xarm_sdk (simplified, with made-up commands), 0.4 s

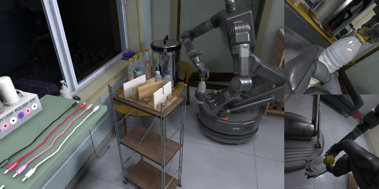R 264 72 547, 0 0 -100, -80 60 0, 24, tips 14 28 124, 24 67 125, 7 67 125, -10 40 59, -21 40 53. L 260 35 418, -10 -99 -2, -99 10 -3, 27, tips 15 -22 124, 24 -74 128, 5 -54 117, -13 -55 118, -28 -91 108. Base. Camera 519 1562 1278, 14 -85 -51, -99 -12 -6
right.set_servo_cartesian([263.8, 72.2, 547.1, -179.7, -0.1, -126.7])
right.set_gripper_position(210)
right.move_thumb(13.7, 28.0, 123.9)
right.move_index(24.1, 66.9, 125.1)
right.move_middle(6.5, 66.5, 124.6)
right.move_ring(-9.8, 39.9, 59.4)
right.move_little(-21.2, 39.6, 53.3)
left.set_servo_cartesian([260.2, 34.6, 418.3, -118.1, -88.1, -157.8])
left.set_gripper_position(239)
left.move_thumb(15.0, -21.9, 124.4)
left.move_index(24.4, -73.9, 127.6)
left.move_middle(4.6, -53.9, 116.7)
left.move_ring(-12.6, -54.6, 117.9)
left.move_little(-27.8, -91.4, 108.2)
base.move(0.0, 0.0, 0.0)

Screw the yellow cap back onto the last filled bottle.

right.set_servo_cartesian([262.7, 72.3, 546.5, -180.0, -0.1, -178.6])
right.set_gripper_position(80)
right.move_thumb(17.7, 45.0, 118.9)
right.move_index(22.7, 58.6, 122.9)
right.move_middle(6.4, 60.8, 122.8)
right.move_ring(-9.8, 41.0, 57.3)
right.move_little(-21.2, 40.7, 51.9)
left.set_servo_cartesian([271.4, 35.6, 419.3, -127.8, -88.1, -131.1])
left.set_gripper_position(106)
left.move_thumb(16.8, -30.3, 123.6)
left.move_index(24.3, -71.4, 127.5)
left.move_middle(4.1, -49.6, 114.3)
left.move_ring(-11.9, -49.7, 115.9)
left.move_little(-27.5, -92.2, 108.3)
